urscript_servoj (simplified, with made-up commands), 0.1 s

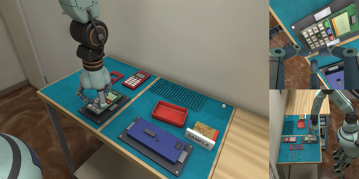R joints 4 26 135 2 13 50, 332 -27 61, 1 0 -100, 56 -83 0, 23, tips 0 -20 132, 17 10 132, -17 10 132. Torso joints 310. Base. Camera 34 -376 471, 66 44 -61, 58 -81 4
servoj([0.0773, 0.4463, 2.3642, 0.0308, 0.2342, 0.8721])
rq_move(213)
set_thumb([0.000, -0.020, 0.132])
set_index([0.017, 0.010, 0.132])
set_middle([-0.017, 0.010, 0.132])
set_torso([0.310])
set_base([0.000, 0.000, 0.0000])

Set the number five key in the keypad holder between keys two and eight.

servoj([0.1056, 0.4095, 2.3065, 0.0347, 0.3296, 0.6142])
